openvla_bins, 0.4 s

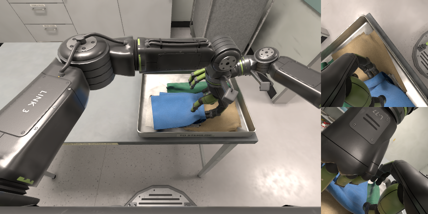R 144 -73 584, -51 48 71, -86 -29 -42, 45, tips 15 17 124, 23 77 125, 6 77 125, -10 40 66, -22 39 59. L 140 16 534, -49 51 71, -87 -28 -40, 45, tips 15 -17 124, 24 -77 125, 7 -77 125, -10 -40 66, -21 -39 59. Base. Head 0 55. Camera 1328, 0 -57 -82

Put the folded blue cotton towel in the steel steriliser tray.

136 123 121 128 132 125 120 128 128 128 128 128 128 128 128 128 128 128 128 128 128 128 136 123 122 128 131 126 121 128 128 128 128 128 128 128 128 128 128 128 128 128 128 128 128 128 128 128 128
